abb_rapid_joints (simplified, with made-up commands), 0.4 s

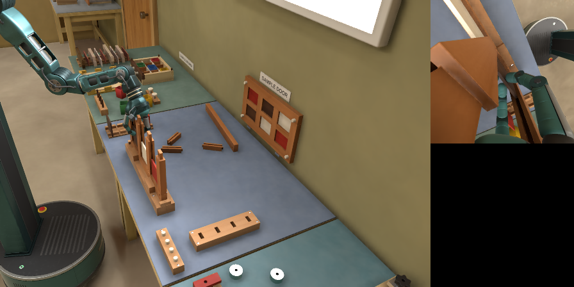R joints 12 24 85 -20 -78 -152, 532 -137 147, -8 0 -100, -74 67 6, 13, tips 0 -16 150, 14 8 150, -11 6 149. Torso joints 816. Base. Camera 646 -1368 939, 14 81 -57, 99 -14 4
MoveAbsJ [12.1,23.5,84.9,-20.2,-77.6,-152.0], v10, fine, tool0;
g_MoveTo 13.5;
Set_thumb [0.0,-16.4,150.0];
Set_index [14.2,8.2,150.2];
Set_middle [-10.6,6.1,149.0];
Set_torso [816.1];
Set_base [0.0,0.0,0.0];

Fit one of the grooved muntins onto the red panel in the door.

MoveAbsJ [12.1,25.2,90.6,-19.8,-84.5,-154.6], v100, fine, tool0;
g_MoveTo 59.3;
Set_thumb [0.0,-37.0,152.1];
Set_index [32.4,18.6,152.1];
Set_middle [-33.2,19.8,152.4];
Set_base [0.2,0.0,0.0];
